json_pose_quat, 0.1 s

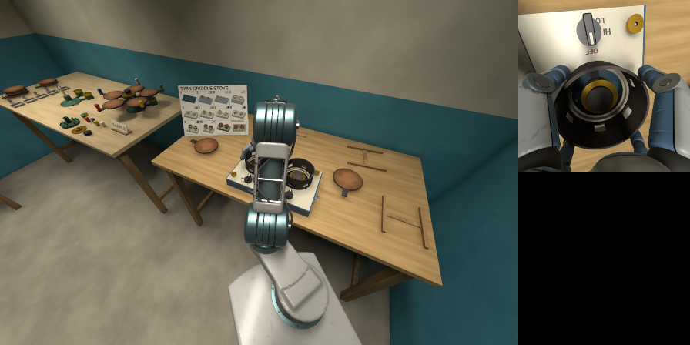R 631 -76 112, 16 11 -98, 98 -14 14, 145, tips 0 -82 158, 82 0 158, 0 82 158, -81 0 158. Base. Head -19 48. Camera 15 138 717, 63 -22 -74, -32 -95 0
{"arm": {"position": [0.631, -0.076, 0.112], "rotation": [0.009, 0.748, 0.656, 0.098], "gripper": 0.145, "thumb": [0.000, -0.082, 0.158], "index": [0.082, 0.000, 0.158], "middle": [0.000, 0.082, 0.158], "ring": [-0.081, 0.000, 0.158]}, "base": [0.000, 0.000, 0.000], "head": [-0.330, 0.835]}

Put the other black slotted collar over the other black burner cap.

{"arm": {"position": [0.630, -0.077, 0.139], "rotation": [0.009, 0.748, 0.656, 0.097], "gripper": 0.160, "thumb": [0.000, -0.094, 0.158], "index": [0.094, 0.000, 0.158], "middle": [0.000, 0.094, 0.158], "ring": [-0.094, 0.000, 0.158]}, "head": [-0.332, 0.835]}
